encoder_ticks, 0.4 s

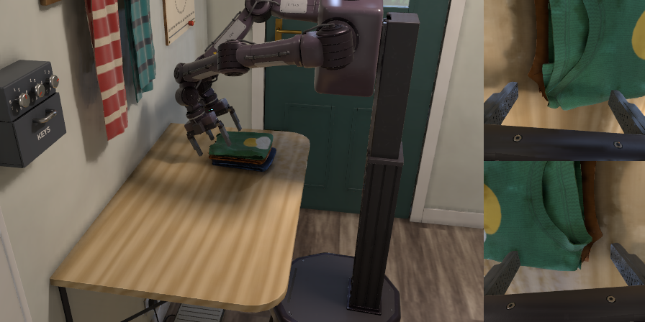R joints 96 -2 -147 64 -46 52 71, 476 -83 64, -43 0 -90, 90 0 -43, 110. L joints 80 -5 -118 38 -85 32 40, 479 54 64, -44 0 -90, -90 1 44, 110. Torso joints 818. Base. Camera -3 1570 861, 21 -85 -47, -97 -24 0
3139,2024,375,2773,1520,2638,2853,110,2957,1997,708,2486,1086,2412,2506,110,818,0,0,2048

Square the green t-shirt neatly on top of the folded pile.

3140,2024,376,2774,1519,2637,2853,110,2959,2010,720,2509,1088,2399,2517,110,818,0,0,2048
